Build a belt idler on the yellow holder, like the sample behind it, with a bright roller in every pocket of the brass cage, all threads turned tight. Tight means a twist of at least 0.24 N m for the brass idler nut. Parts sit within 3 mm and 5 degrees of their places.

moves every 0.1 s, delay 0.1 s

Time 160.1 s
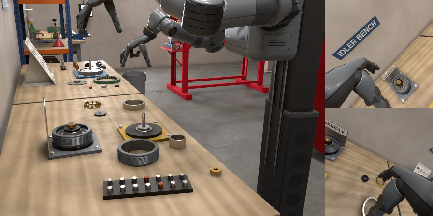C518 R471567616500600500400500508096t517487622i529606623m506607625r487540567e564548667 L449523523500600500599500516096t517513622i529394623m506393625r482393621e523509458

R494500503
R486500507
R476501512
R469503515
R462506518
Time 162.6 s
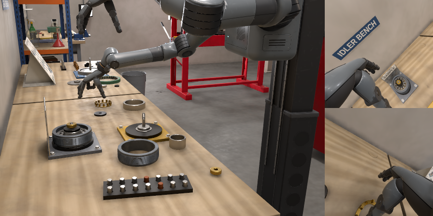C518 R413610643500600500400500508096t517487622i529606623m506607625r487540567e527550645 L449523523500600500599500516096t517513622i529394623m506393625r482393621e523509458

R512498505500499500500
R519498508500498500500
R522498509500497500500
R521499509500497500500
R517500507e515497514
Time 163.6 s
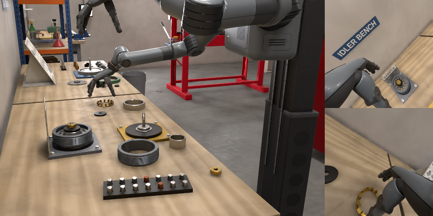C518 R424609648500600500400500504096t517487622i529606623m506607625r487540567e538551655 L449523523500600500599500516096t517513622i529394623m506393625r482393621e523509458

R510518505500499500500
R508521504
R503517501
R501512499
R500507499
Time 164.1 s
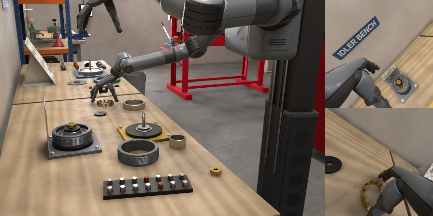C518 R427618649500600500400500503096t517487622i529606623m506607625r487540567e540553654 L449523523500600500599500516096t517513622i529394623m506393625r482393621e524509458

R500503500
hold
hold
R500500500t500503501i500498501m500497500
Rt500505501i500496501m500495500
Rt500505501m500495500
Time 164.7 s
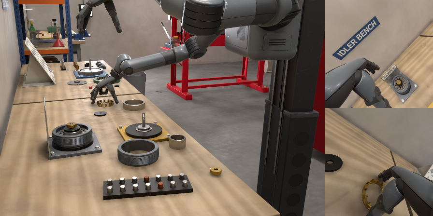C518 R427619649500600500400500503096t517488622i529606624m506606625r487540567e540553654 L449523523500600500599500516096t517513622i529394623m506393625r482393621e524509458

Rt500503501i499494501m500495500
Rt500507500i499494500m500495500
Rm500495500
Rt500505500i500496500m500495500
Rt500505500i500495500m500495500
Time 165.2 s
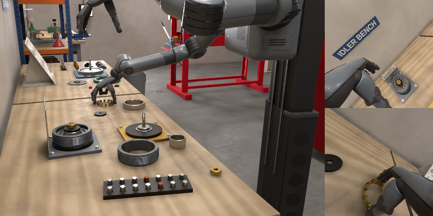C518 R427619649500600500400500503083t517498624i528596625m506598625r487540567e540553653 L449523523500600500599500516096t517513622i529394623m506393625r482393621e524509458

Rt500506500m500495500
Rt500503500i500496500m500495500
Rt500499500i500501500m500499500
Rt500505501i500498500m500499500r500501499
Rt500511501i500496501m500497500r500500497
hold
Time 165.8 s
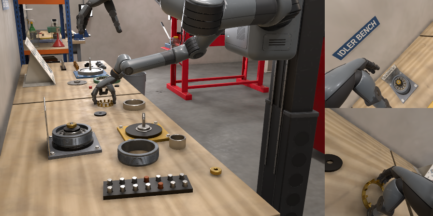C518 R427619649500600500400500503076t517500624i528593625m506593624r487540566e540554653 L449523523500600500599500516096t517513622i529394623m506393625r482393621e524509458

Rm500496500r500500497
Rr500500497
Ri500496500r500500497
Rr500500497
hold
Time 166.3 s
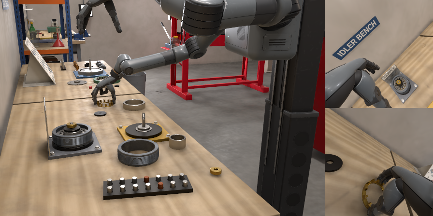C518 R427619649500600500400500503074t517502624i528593625m506593625r487540561e540554653 L449523523500600500599500516096t517513622i529394623m506393625r482393621e524509458

R500498500r500501497
R500492500
R500484499
R502474496500501500500r500501498
R505466491
R511461480500501500500
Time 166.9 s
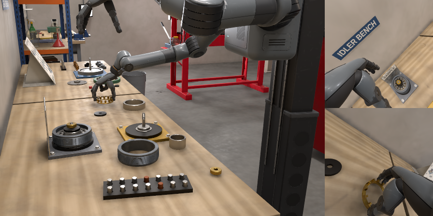C518 R427613648500600500400500503074t517502624i528593625m506593625r487541558e541552656 L449523523500600500599500516096t517513622i529394623m506393625r482393621e524509458

R516461468499502500500
R521467460499502499500
R524474455500502499500
R525480452
R526484450500502499500e506508496
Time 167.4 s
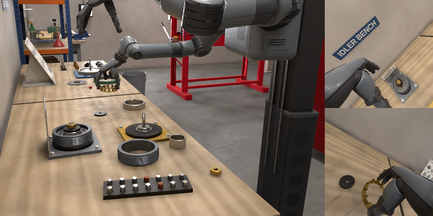C518 R437595632500600500400499507074t516502624i528593625m506593625r487542556e548552659 L449523523500600500599500516096t517513622i529394623m506393625r482393621e524509458

R527488451500502499500e503508493
R527491449499502499500e502511489
R527493448499502500500e500513486
R527494449500502500500
R527496449
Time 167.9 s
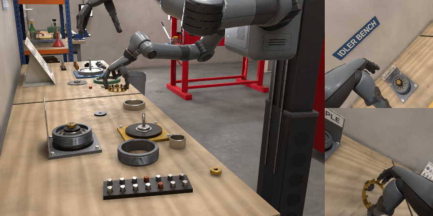C518 R451589606499600500401499511074t516502624i528593625m506593625r487542556e550558654 L449523523500600500599500516096t517513622i529394623m506393625r482393621e524509458

R527498450500501499500
R527500450500502499500
R527500449
R527502449500502500500e493512473
R527504450500502500500e493511472
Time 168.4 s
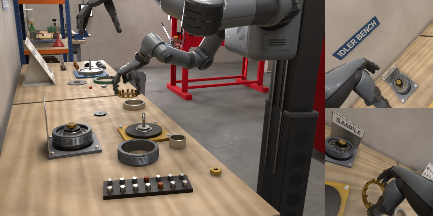C518 R465588579500600500401500514074t516502624i528593625m506593625r487542556e547566642 L449523523500600500599500516096t517513622i529394623m506393625r482393621e523509458

R527507451499502499500e494511470
R527510452e496510469
R523519459500501500500
R517528470500501500500
R510532484
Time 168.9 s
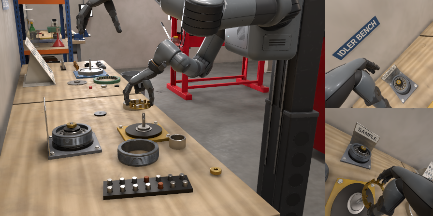C518 R478592555500600500401500517074t516502624i528593625m506593625r487542556e545571627 L449523523500600500599500516096t517513622i529394623m506393625r482393621e523509458

R503530495
R500525500
R500517501
R501509501
hold
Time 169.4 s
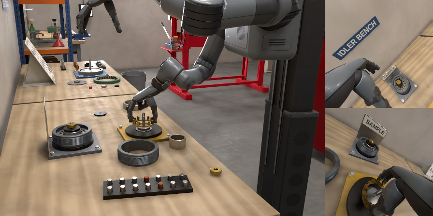C518 R481607549500600500402500518074t516502624i528593625m506593625r487542556e548573625 L449523523500600500599500516096t517513622i529394623m506393625r482393621e524509458

hold
hold
hold
R500500500
R500501500499500499500
R500503500
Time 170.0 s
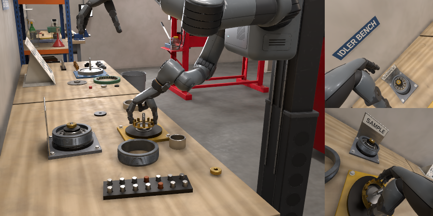C518 R482609549500600500402500518074t516502624i528593625m506593625r487542556e549573625 L449523523500600500599500516096t517513622i529394623m506393625r482393621e524509458

R500504501
R501505501
R501505500e498499502
R500506500
R500505500
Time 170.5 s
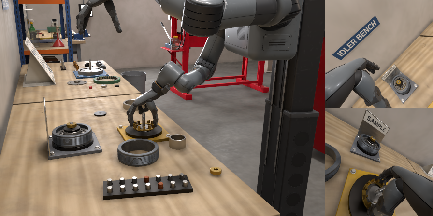C518 R482612550501600499402501518074t516502624i528593625m506593625r487542556e549573625 L449523523500600500599500516096t517513622i529394623m506393625r482393621e524509458

R501505500
R500504500
hold
R500499500
hold
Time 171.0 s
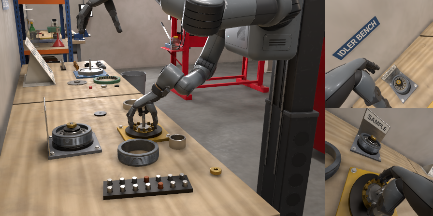C518 R482613550500600499402501518074t516502624i528593625m506593624r487542556e549573626 L449523523500600500599500516096t517513622i529394623m506393625r482393621e524509458

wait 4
R501500500r500501500
Rt500504501i500499501m500499500r500500502
Rt500496501i500504501m500505500r500499505
R500500500t500490500i501507500m500508500r500497507
Rt501490499i501508499m500508500r500498507
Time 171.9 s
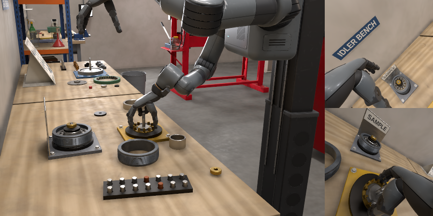C518 R482613550501600499402501518077t516501624i528594625m506594625r487542559e549573626 L449523523500600500599500516096t517513622i529394623m506393625r482393621e524509458

Rr500500506
Ri500502500
hold
hold
R500492500
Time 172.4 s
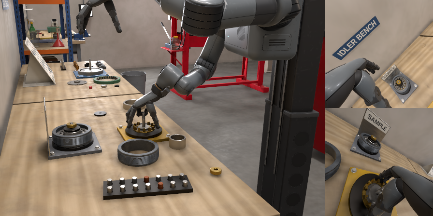C518 R482613550501600499402501518095t517491623i529602625m506602625r487541567e549573626 L449523523500600500599500516096t517513622i529394623m506393625r482393621e524509458

R500483501t500503500i500498500m500497500
R497475509500499499500t500509500i499493500m500492500
R493473520500498497500t500513500i499490499m500488500
R488478535500497495500t499512500i499490499m500488500
R483484547499496495500t499512500i499490500m500488500e501488533
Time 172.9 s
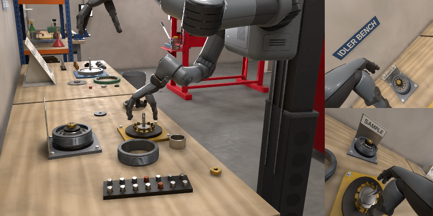C518 R480604553503600499401503517078t517500624i528594625m506594625r487541567e548572628 L449523522500600500599500516096t517513622i529394623m506393625r482393621e524509458

R482489552499495495500t500514500i499488500m500488500e502485536
R482492554500496494500t500513500i499487500m500488500e504484534
R482494553500496494500t500510500i499488500m500488500
R482496552500496495500t500498500i500499500m500499500
R482498552500496495500t500503500i500498500m500498500r500500498
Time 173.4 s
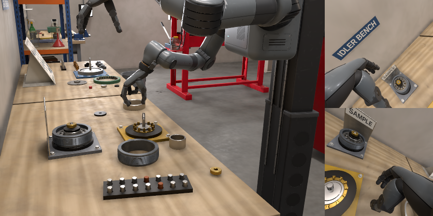C518 R472598580513599498401514508041t517519624i526576625m506575625r487541567e550564646 L449523523500600500599500516096t517513622i529394623m506393625r482393621e524509458

R482499554500496494500t500500499i500497500m500497500r500499500
R481500554500496494500t500504500i500495500m500495500
R482502553500496495500t500501500i500499500m500499500r500500501
R482503553500496495500t500504500i500499500m500499500r500500499
R482504552501496495500t500501500i500498500m500499500r500501500
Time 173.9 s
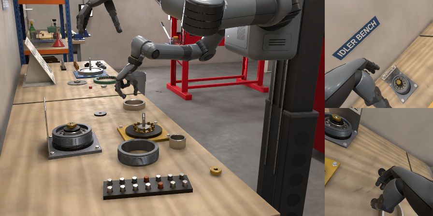C518 R462598609524597500403524500035t517520624i526572625m506571625r487540567e552556657 L449523523500600500599500516096t517513622i529394623m506393625r482393621e524509458

R482506551501496495500t500502500i500498500
R484509548500496495500t500505499i500496499m500496499r500500499
R488512537500497496500t500501500i500499500m500499500r500499500
R492514526501498498500
R496515513501499499500r500500501
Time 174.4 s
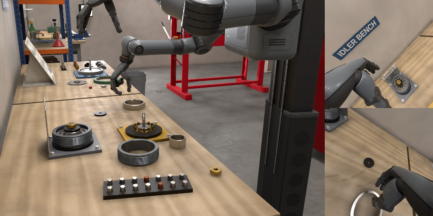C518 R454602634533594502406533493028t517525623i526569624m506569624r487540566e548549661 L449523523500600500599500516096t517513622i529394623m506393625r482393621e524509458

R499513504m500501500
R501508499
R501503499
hold
hold
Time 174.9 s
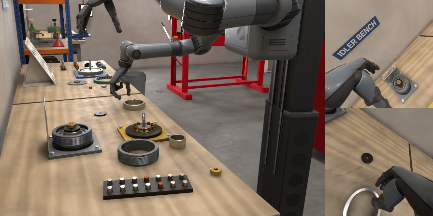C518 R453608637534594502406534492030t517523623i526570625m506570624r487540567e547550661 L449523523500600500599500516096t517513622i529394623m506393625r482393621e524509458

R500511499
R499521499
R499524500
R500520500
R501514499
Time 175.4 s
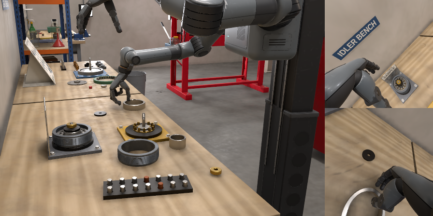C518 R452616637534594502406534492030t517523623i526570625m506570624r487540567e546552659 L449523523500600500599500516096t517513622i529394623m506393625r482393621e524509458

R501508500
hold
Ri500501500
Rt500503500i500498500m500497500
Rt500505500i500496500m500495500
Rm500495500
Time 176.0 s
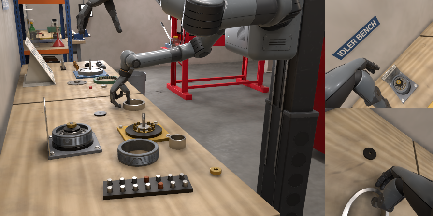C518 R452618637534594502406534492029t517524623i526569624m506569624r487540567e546553657 L449523523500600500599500516096t517513622i529394623m506393625r482393621e524509458

Rt500504500i500496500m500495500
R500501500t500504500i500496500m500495500
Rt500504500i500496500m500495500
R500500500t500504500i500496500m500495500
Rt500504500i500496500m500495500
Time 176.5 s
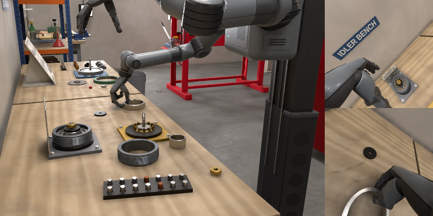C518 R452619637534594502406534493016t517530623i525563624m506562625r487540567e546553657 L449523523500600500599500516096t517513622i529394623m506393625r482393621e524509458

Rt500504500i500496500m500499500
Rt500504500i500501500
Rt501506498i500497499m500495498r500500499
Rt502521492i499489496m500488495r500500497
Rt504533483i498481492m500481490
Rt505536480i498480491m500479488r500500497
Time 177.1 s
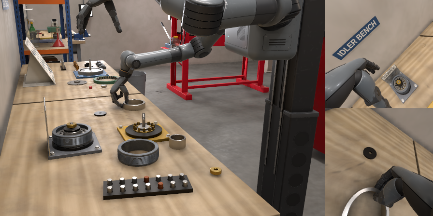C518 R452619637534594502406534493007t517535623i525559624m506559625r487540566e546553657 L449523523500600500599500516096t517513622i529394623m506393625r482393621e524509458

Rt505536480r500500497
Rr500500497
Rt505536481r500500497
Rr500500497
hold
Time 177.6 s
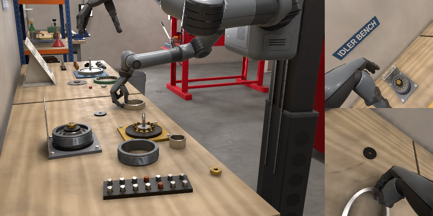C518 R452619637533594503406533493005t517536623i524558624m506558625r487540561e547553657 L449523523500600500599500516096t517513622i529394623m506393625r482393621e524509458

Rr500501497
hold
R500498500
R500495500m500479488r500501499
R500489500
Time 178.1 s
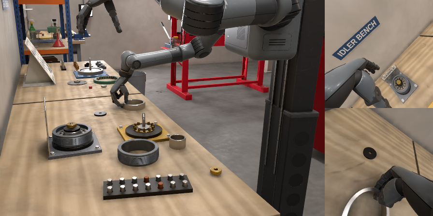C518 R452619637533594503406533493005t517536623i524558624m506558625r487541557e547553658 L449523523500600500599500516096t517513622i529394623m506393625r482393621e524509458

R500480499500499499500
R500473497
R501463490500498499500
R502457481500497499500e495489508
R504459472500497499500e493491505
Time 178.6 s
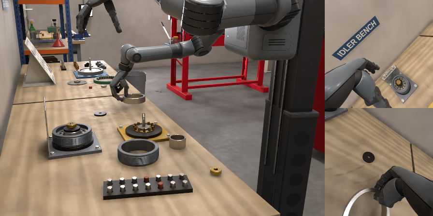C518 R453609636533594503406533491005t516537623i524558624m506559625r487542557e547551660 L449523523500600500599500516096t517513622i529394623m506393625r482393621e523509458

R506465464500497499500e491495500
R507471458500497499500
R508476455500496498500
R508480453500496498500t507535481m500478488r500501500
R509484452500497499500
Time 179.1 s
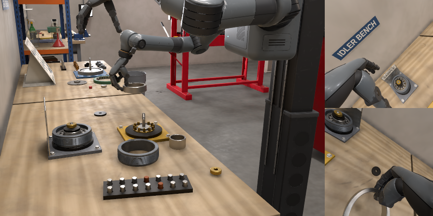C518 R456592617533594505407533485005t516537623i524558624m506558625r487542557e543549660 L449523523500600500599500516096t517513622i529394623m506393625r482393621e523509458

R509488452500497499500
R509490451500496499500
R509492451500496499500
R510494451500497498500
R510496451500497498500
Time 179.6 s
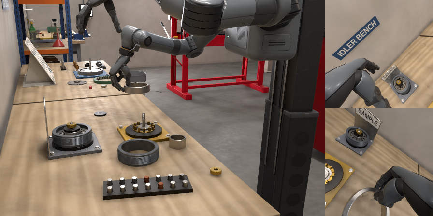C518 R461587591532594508408533479005t517536623i524558624m506558625r486543557e535553651 L449523523500600500599500516096t517513622i529394623m506393625r482393621e523509458

R510497450500496498500
R510499450500496498500
R509502451500497499500
R509504452499497499500
R510506453499496499500
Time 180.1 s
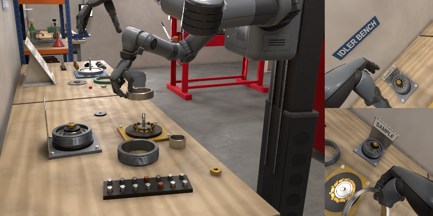C518 R466587565533594510410534474005t517536623i524558624m506558625r486543557e527556637 L449523523500600500599500516096t517513622i529394623m506393625r482393621e523509458

R510513457500496499500
R508520465
R504525480500499499500
R502526494
R501523501
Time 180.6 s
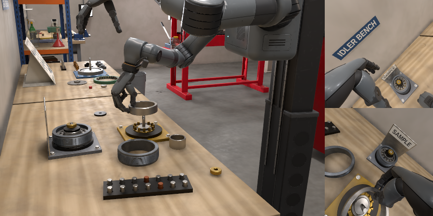C518 R469597545533594512411535469005t517536623i524558624m506558625r486543557e523559624 L449523522500600500599500516096t517513622i529394623m506393625r482393621e524509458

R501516502
R500507501
hold
hold
hold
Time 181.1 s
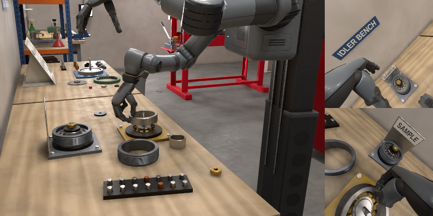C518 R469605545533594511411534469005t517536623i524558624m506558625r486543557e526561624 L449523523500600500599500516096t517513622i529394623m506393625r482393621e523509458

hold
hold
hold
R501497500
hold
hold
